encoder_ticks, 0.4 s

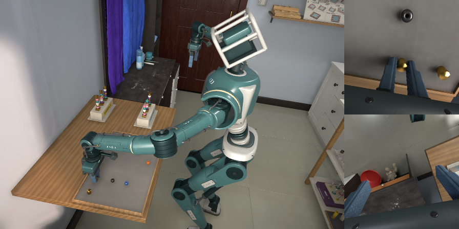R joints 123 72 -86 125 -60 112 -121, 302 -291 300, 0 0 -100, 0 100 0, 110. L joints 89 69 -108 70 97 -73 10, 467 529 22, -1 -1 -100, -18 98 -1, 18. Torso joints 329. Base. Camera -13 1121 883, 23 -79 -57, -94 -34 10
3444,2868,1066,3466,1365,3320,670,110,3065,2829,824,2840,3148,1214,2166,18,329,0,0,2048

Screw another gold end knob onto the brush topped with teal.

3440,2872,1064,3471,1361,3316,669,110,3128,2841,839,2973,3117,1148,2291,12,332,0,0,2048
